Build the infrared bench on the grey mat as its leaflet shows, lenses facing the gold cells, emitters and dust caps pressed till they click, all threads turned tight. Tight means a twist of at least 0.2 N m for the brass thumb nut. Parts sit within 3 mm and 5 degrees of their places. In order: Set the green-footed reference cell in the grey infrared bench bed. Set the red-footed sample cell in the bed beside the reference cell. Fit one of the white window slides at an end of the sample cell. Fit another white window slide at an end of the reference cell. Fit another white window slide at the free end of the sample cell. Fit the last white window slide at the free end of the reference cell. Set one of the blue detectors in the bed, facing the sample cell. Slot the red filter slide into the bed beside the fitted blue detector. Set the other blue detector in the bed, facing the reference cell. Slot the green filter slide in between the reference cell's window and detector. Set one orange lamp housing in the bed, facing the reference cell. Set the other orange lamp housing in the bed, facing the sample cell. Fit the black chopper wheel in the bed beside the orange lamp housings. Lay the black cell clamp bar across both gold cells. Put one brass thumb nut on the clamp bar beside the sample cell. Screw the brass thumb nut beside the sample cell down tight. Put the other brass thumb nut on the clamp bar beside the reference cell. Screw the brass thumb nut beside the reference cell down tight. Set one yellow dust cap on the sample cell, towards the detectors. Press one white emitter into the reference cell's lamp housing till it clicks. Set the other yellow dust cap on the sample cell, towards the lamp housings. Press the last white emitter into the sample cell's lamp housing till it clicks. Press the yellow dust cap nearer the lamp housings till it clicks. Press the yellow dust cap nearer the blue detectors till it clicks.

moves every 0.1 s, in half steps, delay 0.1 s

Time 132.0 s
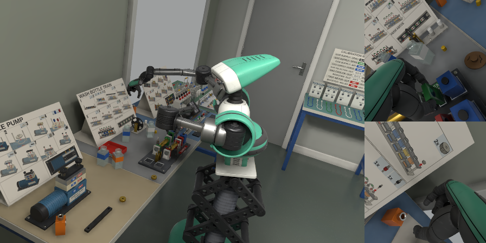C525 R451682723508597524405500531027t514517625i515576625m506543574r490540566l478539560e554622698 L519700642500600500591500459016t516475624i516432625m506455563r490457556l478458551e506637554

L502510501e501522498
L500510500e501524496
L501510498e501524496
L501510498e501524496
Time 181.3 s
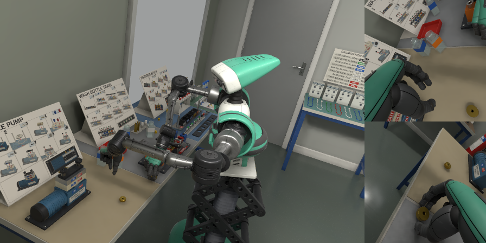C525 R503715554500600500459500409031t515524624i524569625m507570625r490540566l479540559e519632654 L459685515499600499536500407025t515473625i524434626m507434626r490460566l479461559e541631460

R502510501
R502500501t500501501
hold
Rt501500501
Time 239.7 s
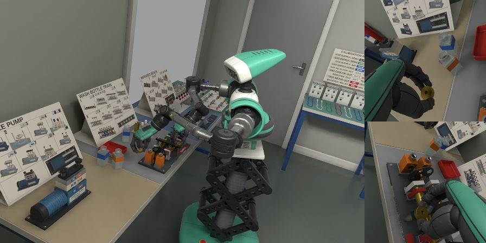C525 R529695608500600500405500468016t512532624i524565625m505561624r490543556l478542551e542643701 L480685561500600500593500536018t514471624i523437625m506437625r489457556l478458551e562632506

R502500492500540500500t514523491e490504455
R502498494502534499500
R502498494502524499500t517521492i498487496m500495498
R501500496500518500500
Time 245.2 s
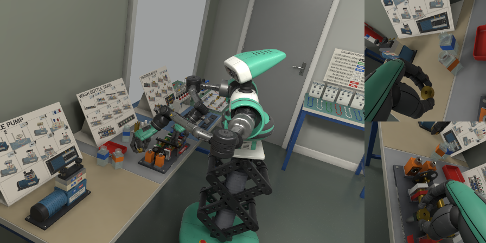C525 R530695607501600500408501460017t509531623i524561625m506565625r490542557l478541551e542642702 L480685561500600500593500536018t514471624i523437625m506437625r489457556l478458551e562632506

R500498500500530500500t513522492m499488495r500501499e492500470
R501498498500520500500t514521493i497491497m499489496
R502498499500514500500t515521493r500501499
R502498499500514500500t516521493
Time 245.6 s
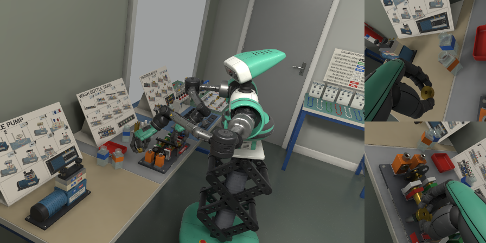C525 R530695607500600500402500478017t508531623i524562625m505564625r490542556l478542551e541643697 L480685561500600500593500536018t514471624i523437625m506437625r490457556l478458551e562632506

R503500497500514500500
R503498497500514500500t517521492
R503498497500514500500
R503500497501514498500t518522492i498490496m500489495
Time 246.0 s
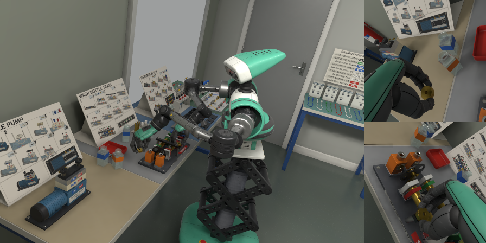C525 R530695607500600500401500488018t510531623i524562625m505565625r490543556l478542551e540644695 L480685561500600500593500536018t514471624i523437625m506437625r489457556l478458551e562632506

R502500499501514498500t509522492i498489496m500487494 Lm500510495
R502500501500514500500t503526490i498487495m500484493
R503498503500514500500t495518493i498486495m500483492
R503498503500514500500t493517493i498486495m500481491
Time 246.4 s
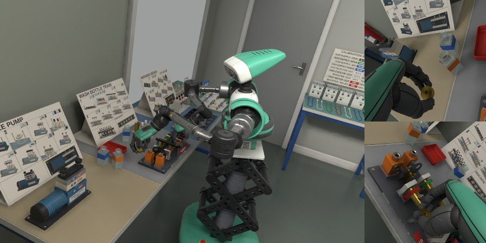C525 R529695606500600500400500498001t528546619i522559624m505564625r490543556l478542551e540645692 L480685561500600500593500536018t514471624i523438625m506437625r490457556l478458551e562632506

R510500503502522499500t491508497i499490496m500486494
R511500503502534499500t491504499i500492498m500488496e496490465
R511500503501538498500t491500500i500495498m500490496e493470462
R511502505501538498500t491496502i500497499m500491497e493460460
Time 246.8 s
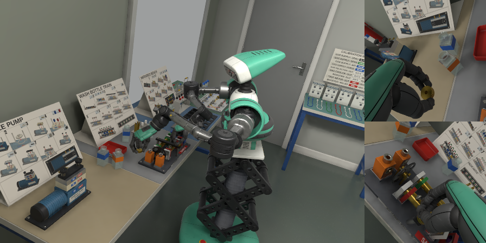C525 R529694606500600500401500517000t526551618i523556624m506564626r490543556l478542551e539642686 L480685561500600500593500536018t514471624i523438625m506437625r489457556l478458551e562632506

R511502505501540498500t490492503i500499499m500493497e496482463
R511502505502538499500t490490504i500499500m500493497
R511502505502524499500t490489505i500500501m500494498
Ri500499500
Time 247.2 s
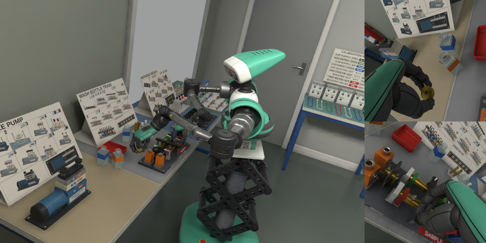C525 R529694606500600500410500543000t526549618i523558625m506565626r490543556l478542551e539641679 L480685561500600500593500536018t514471624i523438625m506437625r490457556l478458551e562632506

Rt490491504
Rt490490504i500499499r500500501l500500501
R504498501500500500500t490488504i500500499r500500502
Rr500499502l501499502
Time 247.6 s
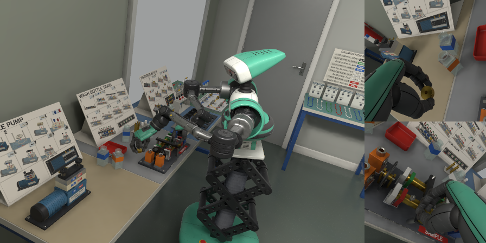C525 R528694606499600499411499545001t525546620i524559624m507564626r490543557l478542552e539641679 L480685561500600500593500536018t514471624i523438625m506437625r489457556l478458551e562632506

Rt490490504i500499500
Rr500499501
Rt492492503
Rt492490503i500501500m500497498r500500502l500500502
Rt491485504i500506501m500501499r500500502l501498503
Rt490481504i500509500m500504499r500499506l500498505
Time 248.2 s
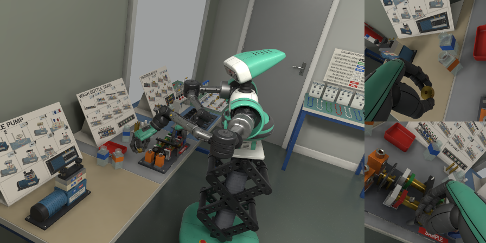C525 R528694606499600499411499545002t525545620i524559625m507564626r490542559l479541554e539641679 L480685561500600500593500536018t514471624i523438625m506437625r489457556l478458551e562632506

R508502502t490480504i500508500m500504500l500499504
Rt492486502m500503500r500499505
Rt497494501r500500502l500500502
Rt500499500
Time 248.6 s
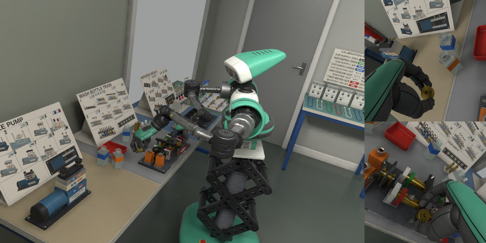C525 R529694606499600499411500545030t514524625i524568625m507569625r490540566l479539559e539641679 L481685561500600500593500536018t514471624i523438625m506437625r489457556l478458551e562632506

Rt501502500m500499500
Rm500499500
Rt501501500
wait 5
R509506505501480498500t500502500m500499500
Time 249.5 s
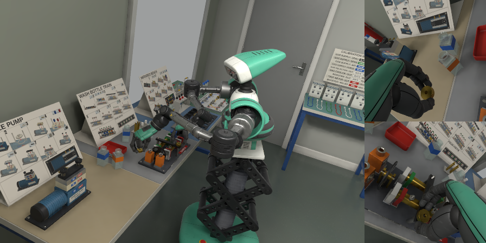C525 R529694606500600500411500545029t515525625i524568625m507568625r490540566l478539560e539641679 L480685561500600500593500536018t514471624i523438625m506437625r489457556l478458551e562632506

R514512508503458497500t500506499i500499500m500497499r500500499l501500499e498478535
R512508510502436499500t500501500m500499500r499500500l501500500e499464552
R505502506500420500500e504464570
R503500503500412500500r500500501 Lt504477492m500509497
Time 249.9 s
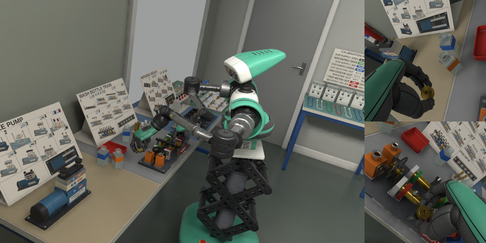C525 R530696608500600501401500512026t515528624i524569625m507568625r490540566l479539559e539635690 L480685561500600500593500536018t514471624i523438625m506437625r489457556l478458551e562633506

R502500501500410500500
R502500499498410499500i499497500e521482582
R502500501498414499500t500503500i499500500
R502500501500428500500t500505500i500501500
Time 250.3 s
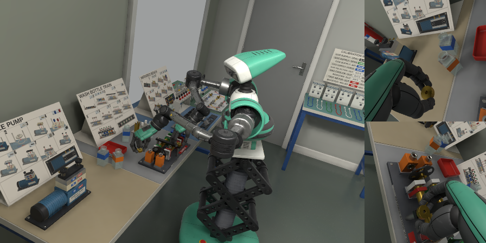C525 R531696608500600501414500449027t515527625i524569625m506568625r490540566l479539560e543631706 L480685561500600500593500536018t515471624i523437625m507437625r489457556l478458551e562632506

R502500501500448500500t500505500
R502500501499472498500t500505500
R502500499499490498500t501507498i500495499m500495498r500500499l500500499
Rt502517494i499490498m500489496r500500497l500500498
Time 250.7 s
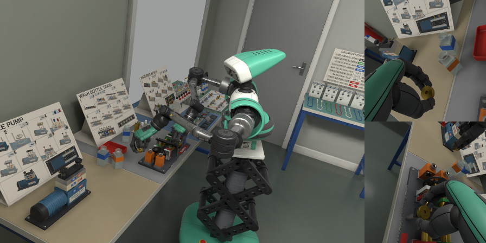C525 R530696608499600501435500424022t515533625i524569625m506569626r490540566l479539560e545630711 L480685561500600500593500536018t515471624i523437625m507437625r489457556l478458551e562632506

Rt503528487i498485495m499483493l501500497
Rt504530486i498485496m499482493r500500497
Ri498485495m499481492r500500497l501500497
R502498499500504500500t502523490i498489497m500484494r500500497
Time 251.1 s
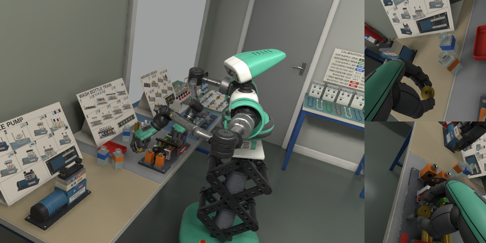C525 R531696608500600501435500424017t515535623i524566625m505568625r490540563l479539557e545630711 L480685561500600500593500536018t515471624i523437625m507437625r489457556l478458551e562632506

R502498499500516500500t502522491m500485495r500500497l500500498
R502498499500530500500t503525489i498488497m500483494r500500497l500500498e492500479
R502498501500538500500t505528487i498486496m500481493l500501498
R500500500500542500500t506530485m500479491r500501497l500501498
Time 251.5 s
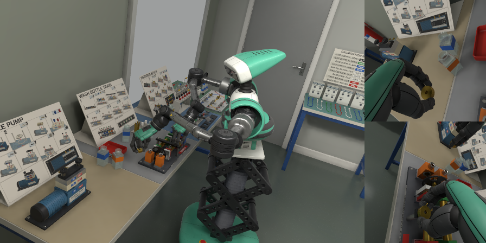C525 R531696608499600500423500437017t512535623i524565625m506569626r491540559l479539553e543631708 L480685561500600500593500536018t515471624i523437625m507437625r490457556l478458551e562632506

R499500502501542498500t508530486
R501500502502540499500l500501499
R501500504502530499500t512530486i498489496r499501499
R499500502500494500500 Lt502477492
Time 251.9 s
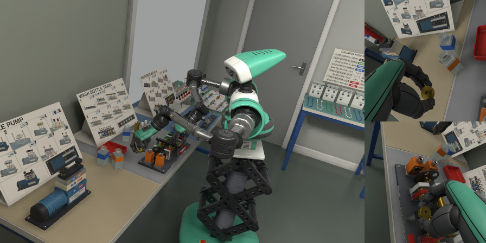C525 R531696607499600500409499458017t508535623i524563625m509571626r490541557l479541552e541633702 L480685561500600500593500536018t515471624i523437625m507437625r489457556l478458551e562632506

Rt515529486m496478491r499501499l500501499
Rm497477490r500502499
hold
Rt515529486i497490496
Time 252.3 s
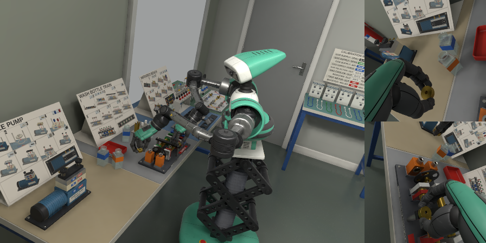C525 R531696607499600500413499451017t510535623i525563624m508570626r490543556l478542551e542633704 L480685561500600500593500536018t514471624i523437625m507437625r490457556l478458551e562632506

Rt512523491i498492497m498482493
Rt504508498i499497499m499494498
Rt499500500i501500500m500501500
Rt500499500i500501500m500502500
Rt500498500i500502500m500502500
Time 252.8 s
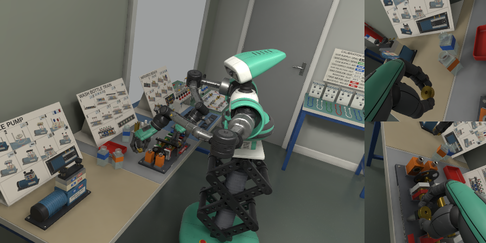C525 R531696607499600500413499452020t509533623i525564625m508572626r490543556l478542551e542633704 L480685561500600500593500536018t514471624i523437625m507437625r489457556l478458551e562632506

Rt501498500i499502500m500502500
Rt501497500i500503500m500503500
Rm500501500
Rt500499500i500501500m500498500
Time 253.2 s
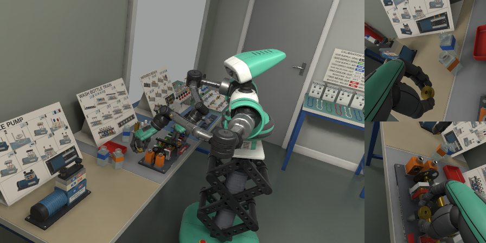C525 R531696608499600500412500452026t510530623i525568625m508574626r490543556l478542551e542633704 L480685561500600500593500536018t514471624i523437625m507437625r489457556l478458551e562632506

Rt500499500m500496500r500499501l500500501
Rt503496500i499499500m499496499r500500503l501498503
Rt504496501i499500501r500499504l501498505
Rm499497499r500499503l500499503
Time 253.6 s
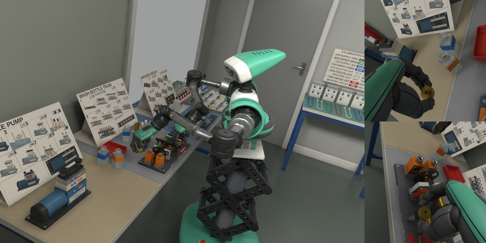C525 R531696607499600500412499452028t512527624i524568625m507571626r490543559l479540554e542633704 L480685561500600500593500536018t514471624i523437625m507437625r489457556l478458551e562632506

Rr500499502l500500503
Rm499498500r500500502
Rr500500502
hold
Rm500498500r500499501l500500501
Rr500499501
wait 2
R502496501m500498499
